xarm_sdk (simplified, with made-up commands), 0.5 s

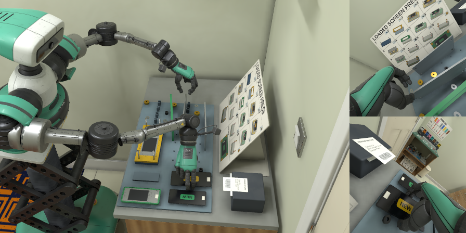R 632 -106 22, 1 0 -100, 0 -100 0, 67, tips 15 5 124, 24 86 125, 6 87 125, -10 40 67, -22 39 60. L 579 288 136, -1 0 -100, -100 0 1, 22, tips 15 -29 124, 23 -66 125, 6 -66 125, -10 -41 66, -21 -40 59. Base. Camera 680 -966 1080, -9 75 -66, 99 10 -2
right.set_servo_cartesian([632.2, -106.1, 22.5, 179.9, -0.3, 0.0])
right.set_gripper_position(592)
right.move_thumb(14.7, 4.6, 124.3)
right.move_index(24.0, 85.9, 125.1)
right.move_middle(6.2, 87.2, 125.1)
right.move_ring(-10.0, 40.3, 66.5)
right.move_little(-21.6, 39.0, 59.9)
left.set_servo_cartesian([579.4, 287.7, 136.1, 179.7, 0.2, -89.8])
left.set_gripper_position(196)
left.move_thumb(14.6, -28.6, 124.0)
left.move_index(23.3, -65.9, 125.3)
left.move_middle(6.3, -65.7, 125.0)
left.move_ring(-10.2, -40.5, 65.7)
left.move_little(-21.4, -39.6, 59.4)
base.move(0.0, 0.0, 0.0)

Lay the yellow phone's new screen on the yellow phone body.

right.set_servo_cartesian([610.0, -84.0, 71.5, 180.2, -0.7, 14.8])
right.set_gripper_position(425)
right.move_thumb(14.8, 11.1, 124.2)
right.move_index(24.0, 82.1, 125.1)
right.move_middle(6.2, 84.4, 124.8)
right.move_ring(-10.0, 40.3, 63.5)
right.move_little(-20.6, 39.0, 56.9)
left.set_servo_cartesian([579.7, 287.9, 135.8, 179.7, 0.2, -89.8])
left.set_gripper_position(199)
left.move_thumb(14.6, -28.7, 124.0)
left.move_index(23.3, -66.1, 125.1)
left.move_middle(6.3, -65.9, 125.0)
left.move_ring(-10.3, -40.6, 65.2)
left.move_little(-21.8, -39.7, 58.9)
